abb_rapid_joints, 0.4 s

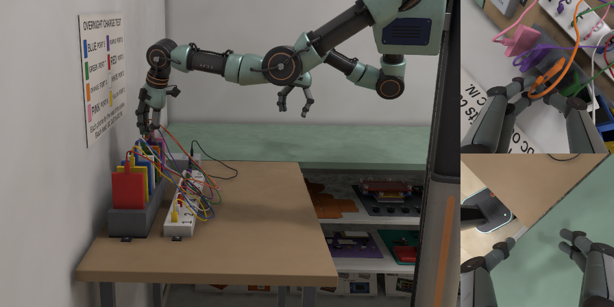R joints -7 21 128 27 -108 39, 388 -271 1050, 15 9 -98, 91 -41 10, 70, tips 0 -44 144, 12 43 146, -12 43 145. L joints 48 4 51 14 -79 -38, 725 226 1065, 33 -19 -92, -74 55 -38, 0, tips 0 6 143, 12 -10 146, -12 3 143. Torso joints 908. Base. Camera 98 1517 1398, 27 -92 -27, -96 -28 1
T_ROB_R: MoveAbsJ [-6.9,21.1,127.7,26.8,-108.2,39.4], vmax, fine, tool0;
T_ROB_R: g_MoveTo 70.1;
T_ROB_R: Set_thumb [0.0,-44.3,144.3];
T_ROB_R: Set_index [11.5,43.3,145.6];
T_ROB_R: Set_middle [-11.5,42.6,145.3];
T_ROB_L: MoveAbsJ [47.8,3.5,50.7,14.3,-79.2,-38.4], vmax, fine, tool0;
T_ROB_L: g_MoveTo 0.0;
T_ROB_L: Set_thumb [0.0,5.7,143.2];
T_ROB_L: Set_index [11.5,-10.2,146.5];
T_ROB_L: Set_middle [-11.5,3.1,143.1];
Set_torso [908.5];
Set_base [0.0,0.0,0.0];

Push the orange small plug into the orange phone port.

T_ROB_R: g_MoveTo 70.4;
T_ROB_R: Set_thumb [0.0,-43.6,144.5];
T_ROB_R: Set_index [11.5,43.2,145.7];
T_ROB_R: Set_middle [-11.5,43.3,145.8];
T_ROB_L: MoveAbsJ [47.3,3.7,50.7,13.4,-78.8,-38.2], vmax, fine, tool0;
T_ROB_L: g_MoveTo 0.5;
T_ROB_L: Set_thumb [0.0,-19.7,126.5];
T_ROB_L: Set_index [11.5,15.0,133.4];
T_ROB_L: Set_middle [-11.5,18.6,132.8];
Set_base [-0.2,0.1,0.0];
